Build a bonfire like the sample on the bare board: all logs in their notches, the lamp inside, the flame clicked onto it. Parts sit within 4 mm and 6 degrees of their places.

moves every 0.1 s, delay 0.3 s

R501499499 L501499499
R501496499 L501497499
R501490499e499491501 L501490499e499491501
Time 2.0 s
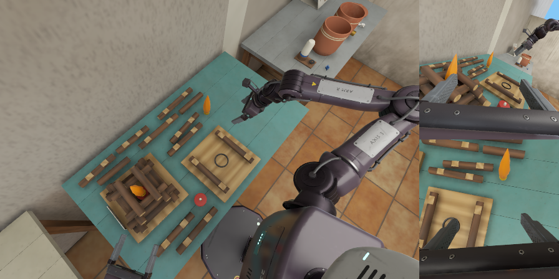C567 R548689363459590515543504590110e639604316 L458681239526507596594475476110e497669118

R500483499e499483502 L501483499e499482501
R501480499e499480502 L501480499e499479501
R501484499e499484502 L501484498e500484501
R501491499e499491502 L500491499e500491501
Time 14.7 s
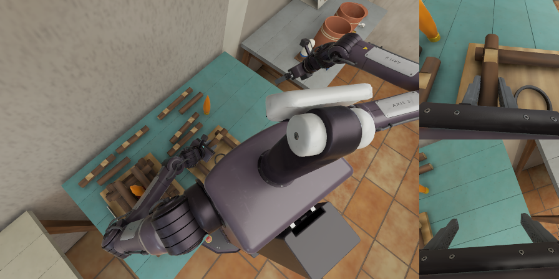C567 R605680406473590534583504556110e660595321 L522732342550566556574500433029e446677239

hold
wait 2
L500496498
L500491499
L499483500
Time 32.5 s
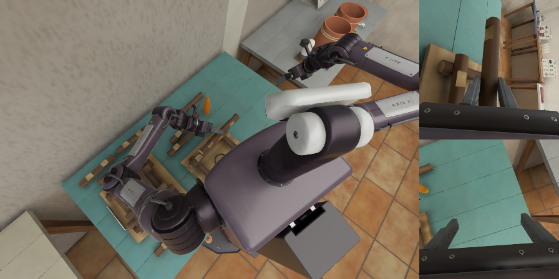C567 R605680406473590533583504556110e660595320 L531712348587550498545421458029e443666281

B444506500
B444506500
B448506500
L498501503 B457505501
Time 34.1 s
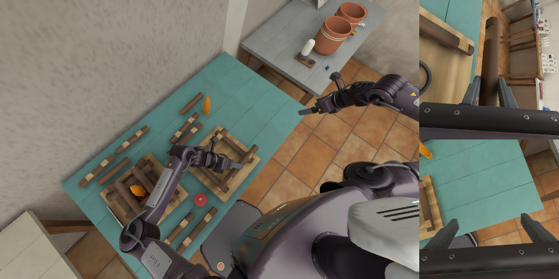C567 R624680366473590534583504556110e679595280 L550712308587550498545421458029e462666241

L500506498500500499500
L500515498499500499500
L501525499498500498500
L501532500498499498500
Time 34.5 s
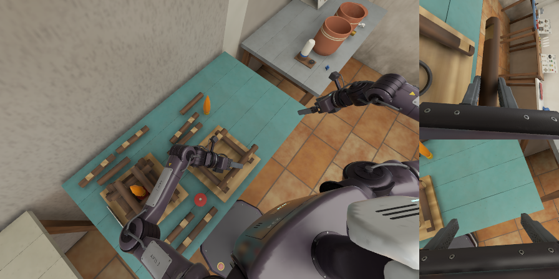C567 R624680366473590533583504556110e679595280 L550713308587550498545421458029e462666241

L501529500498499498500
L500522499
L500514498
L500507498
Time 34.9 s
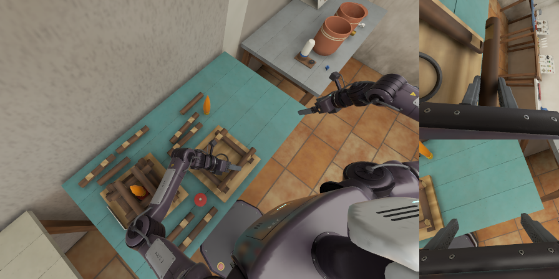C567 R624680366473590534583504556110e679595280 L550725309588547497542418461029e466668242

L499502499
L499501499500500500513
hold
hold
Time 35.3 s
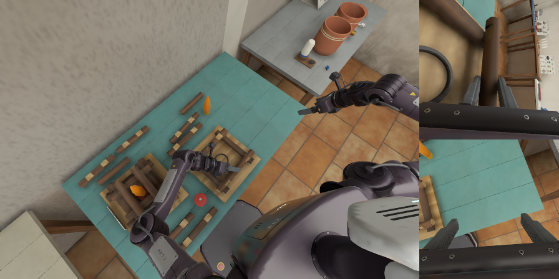C567 R624680366473590534583504556110e679595280 L551730309588547497542418461029e468670243

hold
L500500498501500500500
L500499498503500502500
L500499499505500505500
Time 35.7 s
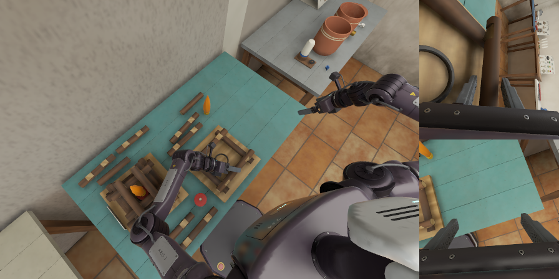C567 R624680366473590534583504556110e679595280 L550731309588547497542418461042e468670244

L500499499508500508500
L499500499511500511500
L499500499512500512500
L500499499512500512500
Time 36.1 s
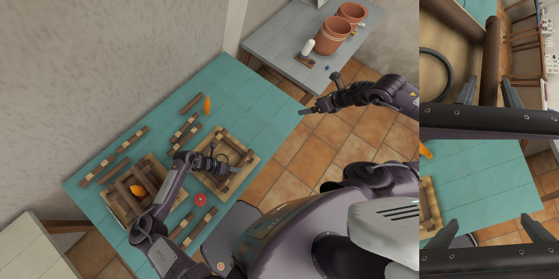C567 R624680366473590534583504556110e679595280 L551731309586551500546423457042e467670243

L500499499513500513500
L499500499513500513500
L499499499513500512500
L499500499513500512500
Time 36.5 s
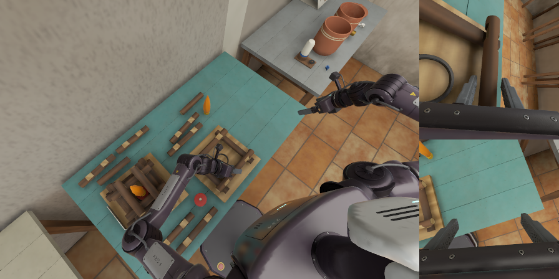C567 R624680366473590534583504556110e679595280 L551731309574566510559442445042e464668239

L500500499513500513500
L500499498513500513500
L500499499513500512500
L500500499513500512500
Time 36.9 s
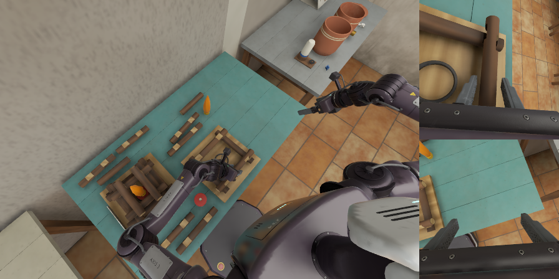C567 R624680366473590534583504556110e679595280 L550731309560577524569466436042e461667236

L500500499512500513500
L500499499512500513500
L500499499513500512500
L499500499513500512500
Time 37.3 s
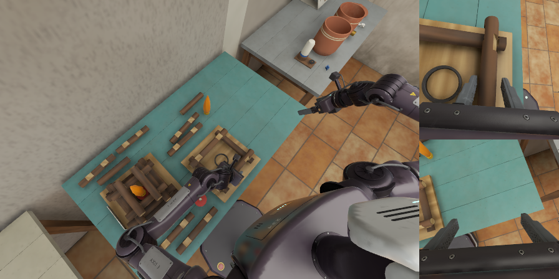C567 R624680366473590534583504556110e679595280 L550731309543582539573493432042e461667234

L499499499513500513500
L500498499513500513500
L500499499513500512500
L500500499512500511500
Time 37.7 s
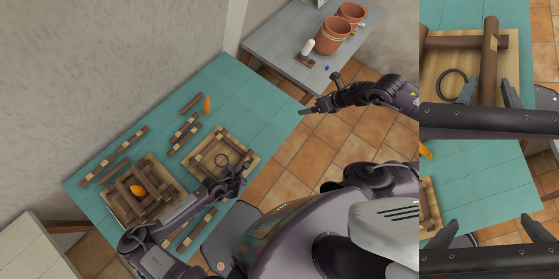C567 R624680366473590534583504556110e679595280 L550731309527580554571521433042e461668235

L500500499509499509500
L499499499506499506500e507491519
L499499499504500503500
hold
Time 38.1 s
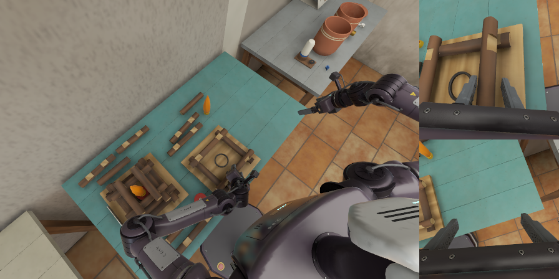C567 R624680366473590534583504556110e679595280 L550731309512574567565545439042e462664242

hold
hold
L499499500
L498499501500500499460
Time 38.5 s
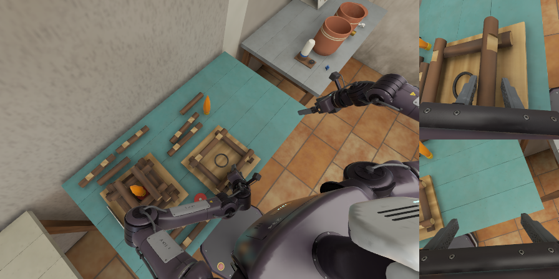C567 R624680366473590534583504556110e679595280 L550731309509571570563550441042e464661248

L498500500500500499460
L499500499500500500460
hold
L500499499500500500462
hold
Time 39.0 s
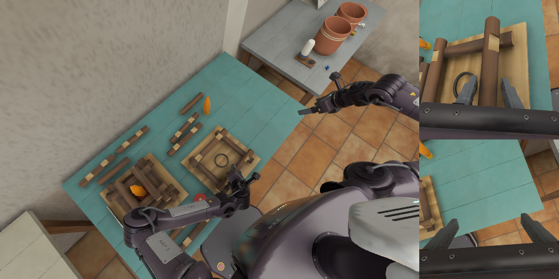C567 R624680366473590534583504556110e679595280 L550731310509571570563550441042e463661248

hold
L501498498498500498500
L502496498495500495500
L501494497492500491500
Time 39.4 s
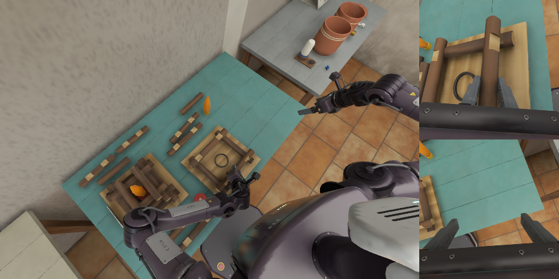C567 R624680366473590534583504556110e679595280 L550731310509571570563550441030e463661248

L500493497489500489500e497523463
L499495497488500488500
L499498498487500487500
L499499499487500487500
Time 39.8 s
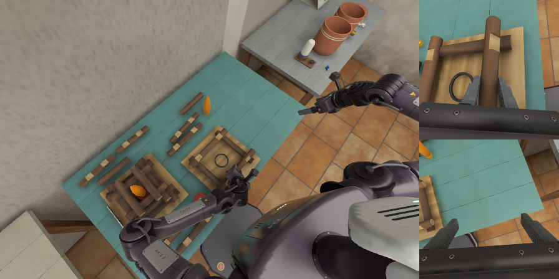C567 R624680366473590533583504556110e679595280 L550729309517576563568537437030e462666239

L500499499487500487500
L500499498487500487500
L500499498487501487500
L500499499487501487500
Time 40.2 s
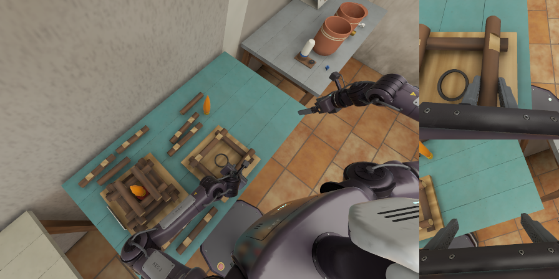C567 R624680366473590534583504556110e679595280 L550728309533581548573510433030e463672230

L500499499487500487500
L500499499487500487500
L500499499487500487500
L500499499488500488500
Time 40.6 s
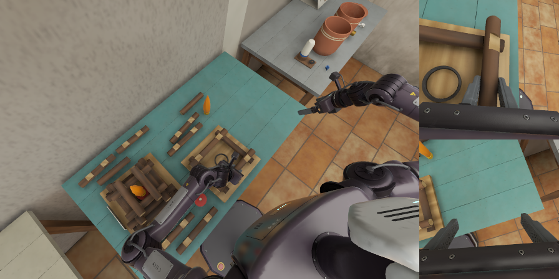C567 R624680366473590534583504556110e679595280 L550728309550580532572481433030e463672232

L500499498489500488500
L499498498491500490500
L499499499494500494500
L500499499497500497500
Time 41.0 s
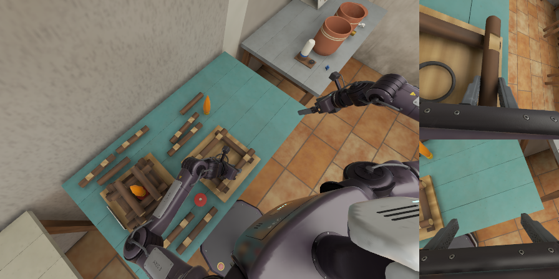C567 R624680366473590534583504556110e679595280 L551728309566573518566455439030e464672234

hold
hold
hold
L499504498
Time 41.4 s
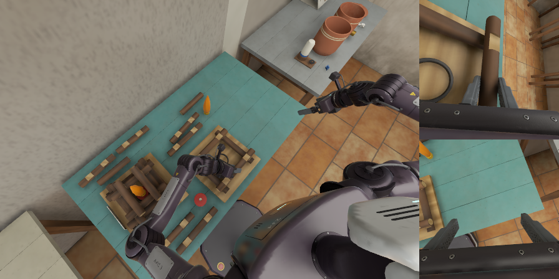C567 R624680366473590534583504556110e679595280 L550728309572568512561445443030e465672235

L500508498501500501500
L500509498
L500507498
L500504499
L500502499500500500516
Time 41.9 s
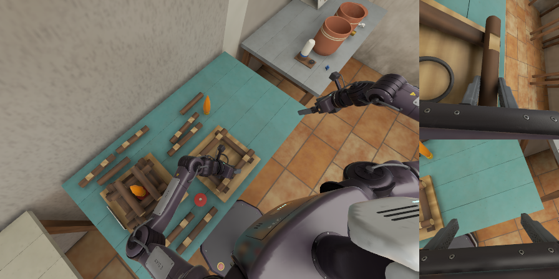C567 R624680366473590534583504556110e679595280 L551730308572569513562446443030e466672235

hold
hold
hold
hold
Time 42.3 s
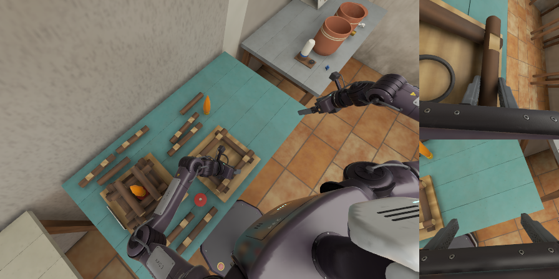C567 R624680366473590534583504556110e679595280 L551732308572569512562446443030e466673235

hold
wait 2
L497495501501500501500
L495490502503500502500
L490483500505500504500
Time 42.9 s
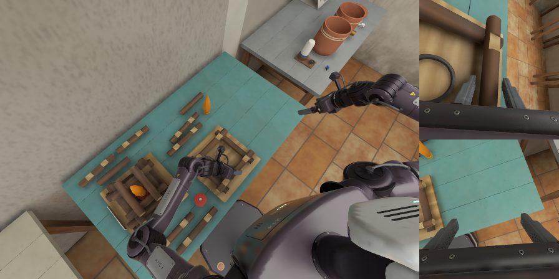C567 R624680366473590534583504556110e679595280 L551732308572569512562446443046e466673235

L485479496507500506528
L476479486509500508500
L469483475511500509500
L465491469511500508500
